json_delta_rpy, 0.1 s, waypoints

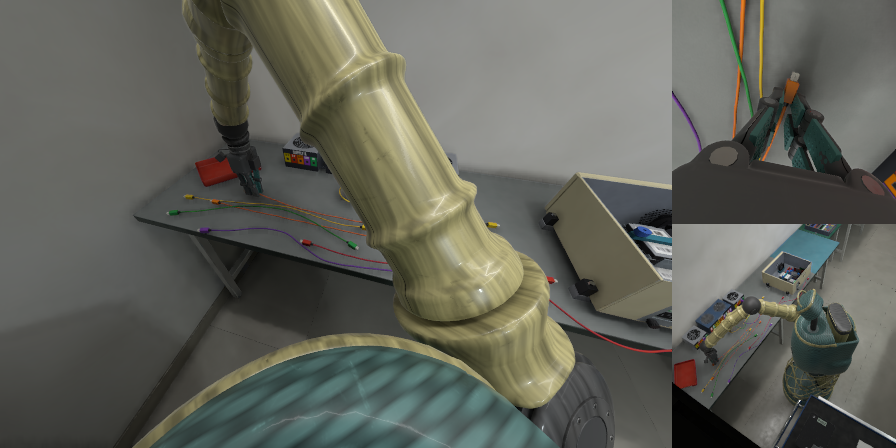R 816 -63 40, -1 0 -100, 71 -71 0, 12. Base. Head -27 46. Camera 122 -36 526, 61 -31 -72, -45 -89 0

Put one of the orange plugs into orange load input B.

{"arm": {"position": {"x": -4.3, "y": -21.5, "z": 30.5}, "rotation": {"roll": -0.2, "pitch": 0.2, "yaw": -0.1}, "grip": 0.00}, "head": {"pan": 0.2, "tilt": 0.0}}
